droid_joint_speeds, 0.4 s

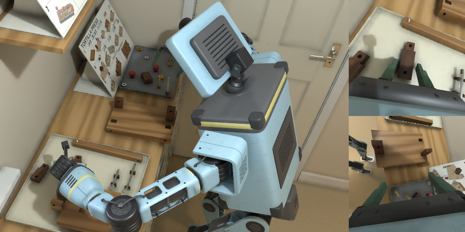R joints 83 61 -39 121 -84 84 -58, 455 -227 189, 21 50 -84, 88 28 39, 110. L joints 99 63 -87 86 -65 54 -57, 565 322 32, 23 -57 -79, -93 -38 0, 49. Torso joints 428. Base. Camera -92 1142 1380, 23 -67 -71, -90 -42 10

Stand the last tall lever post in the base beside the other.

[0.00, 0.00, 0.00, 0.00, 0.00, 0.00, 0.00, 0.00, -0.05, -0.02, 0.00, -0.03, 0.01, -0.03, -0.05, 0.95, 0.000, 0.000, 0.000, 0.000]
